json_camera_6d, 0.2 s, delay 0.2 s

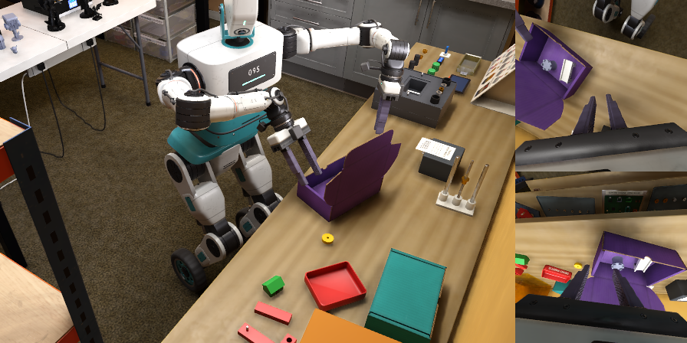R 158 14 1472, 47 87 16, 69 -47 55, 56. L 399 -141 1613, -10 89 45, 8 -44 89, 25. Base. Camera 1064, 2 -76 -65
{"right": {"position": [0.158, 0.014, 1.472], "rotation": [-0.554, 0.150, 0.819, 0.689, -0.469, 0.552], "gripper": 0.056}, "left": {"position": [0.399, -0.141, 1.613], "rotation": [-0.992, -0.127, 0.029, 0.082, -0.442, 0.893], "gripper": 0.025}, "base": [0.000, 0.000, 0.000]}

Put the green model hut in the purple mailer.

{"right": {"position": [0.125, 0.069, 1.405], "rotation": [-0.600, 0.023, 0.800, 0.703, -0.462, 0.540], "gripper": 0.056}, "left": {"position": [0.399, -0.141, 1.613], "rotation": [-0.992, -0.126, 0.029, 0.082, -0.442, 0.893], "gripper": 0.025}, "base": [0.000, 0.000, 0.000]}
